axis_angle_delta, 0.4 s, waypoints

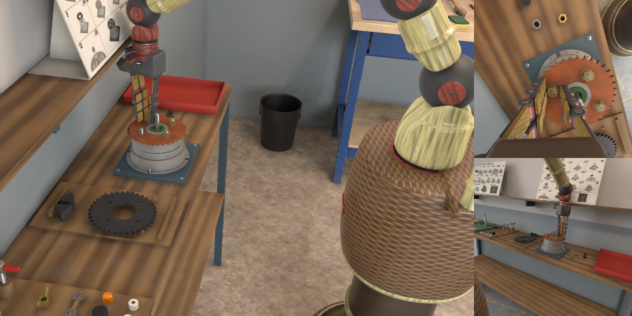R 723 -46 122, 0 0 -100, -93 37 0, 24. Base. Camera 373 1166 800, 7 -84 -54, -99 -12 6

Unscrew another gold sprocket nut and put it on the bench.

position: 0.0 0.0 0.0; rotation: 0.01 0.02 1.00 9.8; gripper: 1.1
base: 0.0 0.0 0.0
